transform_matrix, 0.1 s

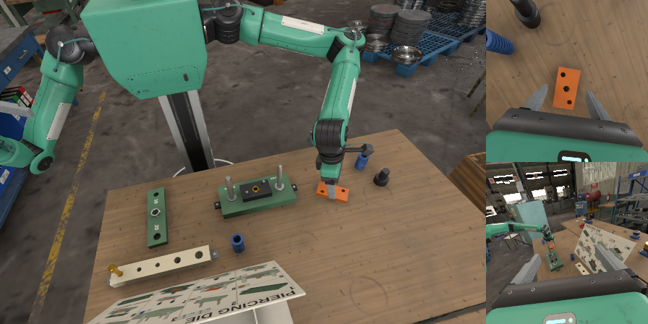R 500 -272 418, 37 91 -16, 93 -38 2, 110. L 557 465 50, 13 20 -97, 81 -58 -1, 76. Base. Camera 963 132 697, -67 9 -74, 21 97 -8
right matrix: 0.044 0.926 0.374 0.500 0.158 -0.377 0.913 -0.272 0.986 0.019 -0.163 0.418; gripper: 0.110
left matrix: 0.565 0.814 0.133 0.557 0.790 -0.580 0.198 0.465 0.238 -0.007 -0.971 0.050; gripper: 0.076
base: 0.000 0.000 0.000

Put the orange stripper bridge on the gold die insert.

right matrix: 0.044 0.926 0.375 0.500 0.158 -0.377 0.913 -0.272 0.986 0.019 -0.163 0.418
left matrix: 0.565 0.814 0.133 0.557 0.790 -0.580 0.198 0.466 0.239 -0.007 -0.971 0.040
